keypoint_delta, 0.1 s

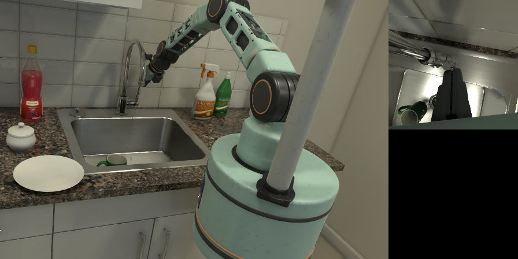R -128 544 1545, -39 85 35, 67 0 74, 0. Camera 1585, 8 41 91, 98 -19 0

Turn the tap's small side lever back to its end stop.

R495500507496499497502499504
